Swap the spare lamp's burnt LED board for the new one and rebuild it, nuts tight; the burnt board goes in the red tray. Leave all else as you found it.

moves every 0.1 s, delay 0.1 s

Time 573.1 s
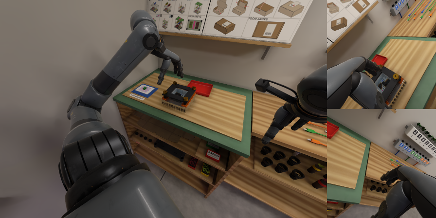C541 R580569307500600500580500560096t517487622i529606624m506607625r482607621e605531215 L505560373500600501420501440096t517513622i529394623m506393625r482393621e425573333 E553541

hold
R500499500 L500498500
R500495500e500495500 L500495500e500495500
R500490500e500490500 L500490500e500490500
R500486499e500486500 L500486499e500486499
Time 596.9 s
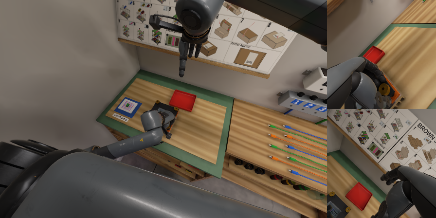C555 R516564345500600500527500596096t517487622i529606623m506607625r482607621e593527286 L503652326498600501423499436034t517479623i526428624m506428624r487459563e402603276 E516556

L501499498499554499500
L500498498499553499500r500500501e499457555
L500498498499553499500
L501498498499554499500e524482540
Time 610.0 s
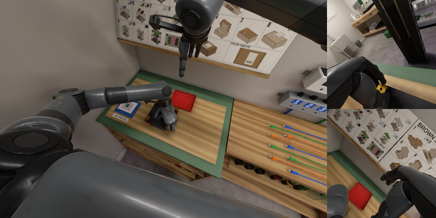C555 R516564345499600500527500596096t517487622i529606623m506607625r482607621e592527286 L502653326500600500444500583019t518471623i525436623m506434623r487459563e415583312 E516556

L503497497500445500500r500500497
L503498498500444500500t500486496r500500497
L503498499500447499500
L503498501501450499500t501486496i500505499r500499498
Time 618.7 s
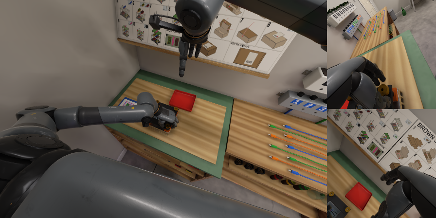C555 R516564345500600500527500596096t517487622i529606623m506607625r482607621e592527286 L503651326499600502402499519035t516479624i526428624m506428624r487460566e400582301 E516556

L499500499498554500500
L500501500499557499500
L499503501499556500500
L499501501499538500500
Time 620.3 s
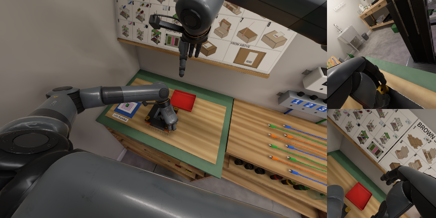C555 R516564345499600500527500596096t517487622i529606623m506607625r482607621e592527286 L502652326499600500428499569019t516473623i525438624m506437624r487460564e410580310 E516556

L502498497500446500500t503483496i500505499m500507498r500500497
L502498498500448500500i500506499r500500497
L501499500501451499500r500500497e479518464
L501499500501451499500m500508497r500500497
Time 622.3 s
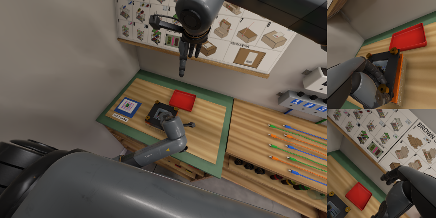C555 R516564345499600500527500596096t517487622i529606623m506607625r482607621e592527286 L503651326500600500527500404018t517472623i525437624m506437624r487458557e433621260 E516556

L500497500
hold
hold
L498492501
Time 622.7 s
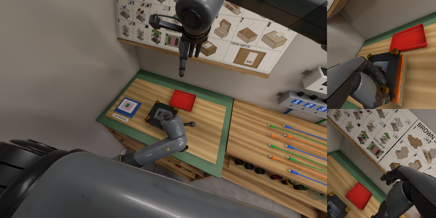C555 R516564345500600500527500596096t517487622i529606623m506607625r482607621e592527286 L503650326500600500527500404018t517472623i525437624m506437624r487458557e433621260 E516556

L493485503500502500500t503486496i499506498m500507497r500499499
L483486508500507500500t503487496m500506497
L472492514500511500500t502488497m500506498
L463496519500514500500t501489497i500506498m500505498e458487502
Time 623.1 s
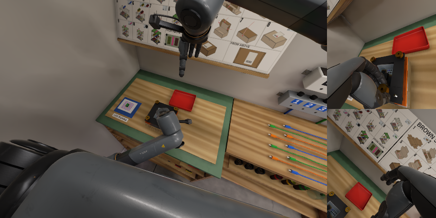C555 R516564345499600500527500596096t517487622i529606623m506607625r482607621e592527286 L496645330500600500518500402018t518472623i525437624m506437624r486457556e426619260 E516556

L458497523501516500500e452482501
L456498523501516500500t500490497e454479498
L456499523500516500500e456476498
L457499523500517500500e458472499
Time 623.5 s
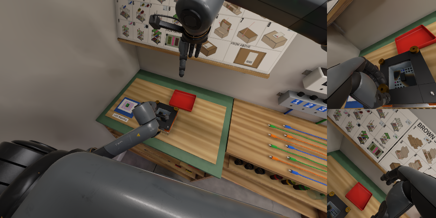C555 R516564345499600500527500596096t517487622i529606623m506607625r482607621e592527286 L477644340500600500493500400019t517472623i525437624m506437624r486457556e406610260 E516556

L460503522500516500500i500505499
L470519517501511500500
L481536510501507500500t501490498
L490545505500504500500
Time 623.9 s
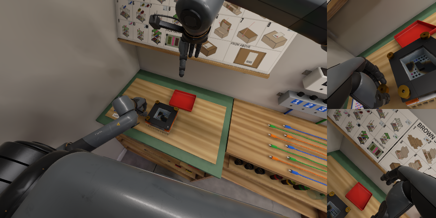C555 R516564345500600500527500596096t517487622i529606623m506607625r482607621e592527286 L464652348500600500475500403019t517472623i525437624m506437624r486457556e396602259 E516556

L495546503
L498537502500501500500
L498525501
L499513500
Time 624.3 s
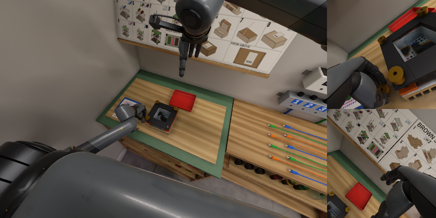C555 R516564345500600500527500596096t517487622i529606623m506607625r482607621e592527286 L461668349499600500472500404019t517472623i525437624m506437624r486457556e398605257 E516556

hold
L500500499
hold
L500500500
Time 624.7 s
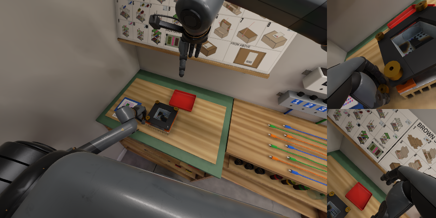C555 R516564345500600500527500596096t517487622i529606623m506607625r482607621e592527286 L461670349499600500473500404019t517472623i525437624m506437624r486457556e399605257 E516556

L500502500
L500504500
L500505500
L500505500
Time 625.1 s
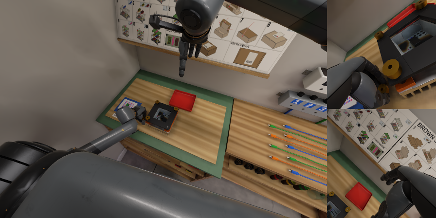C555 R516564345500600500527500596096t517487622i529606623m506607625r482607621e592527286 L461671349500600500473500404019t517472623i525437624m506437624r486457556e399606257 E516556

L500505500
L500500500
hold
L500500500
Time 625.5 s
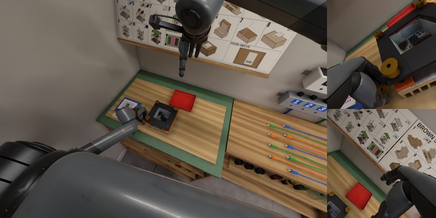C555 R516564345500600500527500596096t517487622i529606623m506607625r482607621e592527286 L461672349500600500473500404019t517473623i525437624m506437624r486457556e400606257 E516556

hold
hold
hold
Lt501491498i500504499m500503499
L500499500t500496499i500502499m500501499
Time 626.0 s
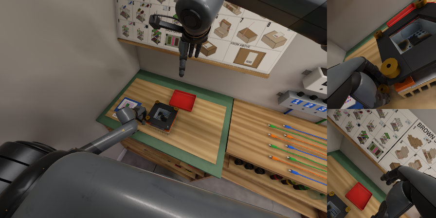C555 R516564345500600500527500596096t517487622i529606623m506607625r482607621e592527286 L461671349499600500473500404019t517473623i525437624m506437624r486457556e400606257 E516556

Lt500501500i500499500m500499500
L500498500i500499500
L500498500t500502500i500498500m500499500
L500497500t500502500i500498500m500498500
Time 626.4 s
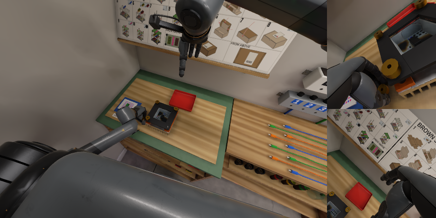C555 R516564345500600500527500596096t517487622i529606623m506607625r482607621e592527286 L461671349499600500473500404023t517475624i525435624m506435624r486457556e399606257 E516556

L500488500t500504500i500495500m500495500r500500501
L500478499501502499500t500505500i501493500m500493500r500501505
L501470498501510499500r500503506
L502465497500520500500t500502500r500502507
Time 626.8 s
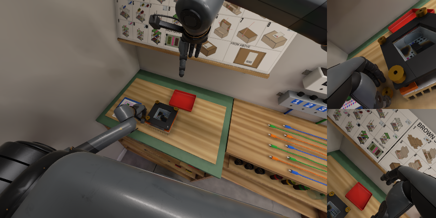C555 R516564345499600500527500596096t517487622i529606623m506607625r482607621e592527286 L462662349500600501467501406034t517479624i526429624m506429624r487459560e395602258 E516556

L504461495500531500500i500498501r500501505
L506463494500540500500r500500504
L508476493499544500500m500499500
L507491493499544500500
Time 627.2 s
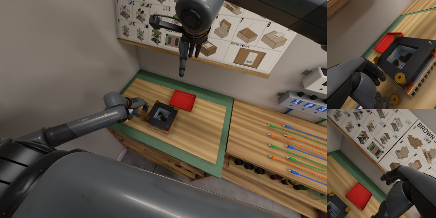C555 R516564345500600500527500596096t517487622i529606623m506607625r482607621e592527286 L465648346500600501422500438036t517480624i526427625m506427624r487460566e382578273 E516556

L505498495499544500500
L505498496500543500500e508484531
L506498495500544499500e513503525
L507499494499546499500e518515525
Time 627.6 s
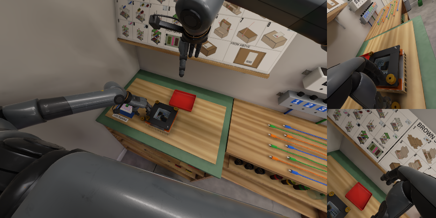C555 R516564345500600500527500596096t517487622i529606623m506607625r482607621e592527286 L466647344499600501400499498037t517480624i526427625m506427624r487460566e384569287 E516556

L507498495499546499500
L507499496500545500500
L507500496500545500500
L507500496500545500500
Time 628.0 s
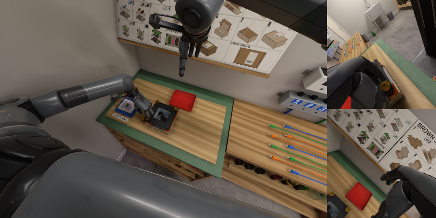C555 R516564345500600500527500596096t517487622i529606623m506607625r482607621e592527286 L469647342500600501421499562037t517480624i526427625m506427624r487460566e394576298 E516556

L507501496500545500500
L506501496500543501500
L505501497500535501500
L504501498500525501500
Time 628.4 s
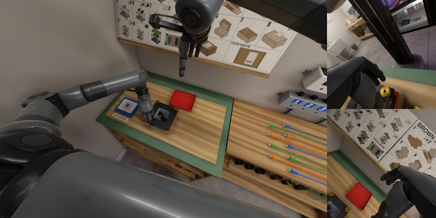C555 R516564345500600500527500596096t517487622i529606623m506607625r482607621e592527286 L472647340501600501467499594037t517480624i526427625m506427624r487460566e403579306 E516556

L502501498500513501500
hold
L500500500
L500500500500500500500
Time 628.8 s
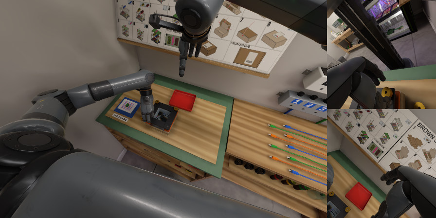C555 R516564345500600500527500596096t517487622i529606623m506607625r482607621e592527286 L472648340500600501484499599037t517480624i526427625m506427624r487460566e408580309 E516556

hold
L501504500
L501509500499500500500
L500511500
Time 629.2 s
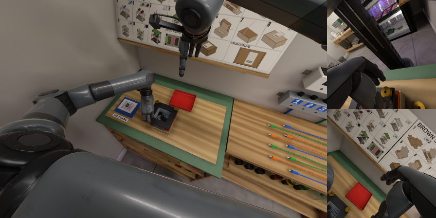C555 R516564345500600500527500596096t517487622i529606623m506607625r482607621e592527286 L473650340500600500484500599037t517480624i526427625m506427624r487460566e409581310 E516556

L500511501e503501501
L500507500
hold
hold
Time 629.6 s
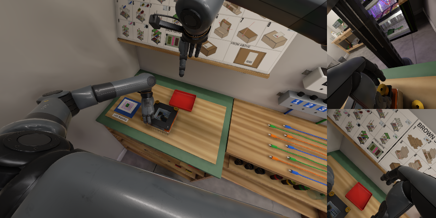C555 R516564345500600500527500596096t517487622i529606623m506607625r482607621e592527286 L473653340500600500484500599037t517480624i526427625m506427624r487460566e410581310 E516556

hold
L500500500500499500500t500495500i499506500m500504501
Lt500489500m500510501
L500500500500499500500i499507499m500510500
L500499500500498500500t500496500i499506500
